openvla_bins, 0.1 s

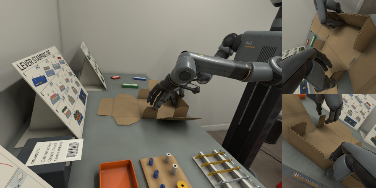R 198 52 837, -1 95 31, -98 5 -19, 0, tips 17 34 123, 24 48 123, 6 47 122, -12 46 120. L 66 53 673, -51 84 19, 11 28 -95, 31, tips 17 -23 123, 26 -71 124, 6 -71 124, -15 -71 121. Base. Camera 369, 11 -92 -38

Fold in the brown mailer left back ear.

128 128 128 128 128 128 0 128 128 128 128 128 128 128 128 128 128 128 128 128 129 128 128 128 128 83 128 128 128 128 128 128 128 128 128 128 128 128 128 128 128
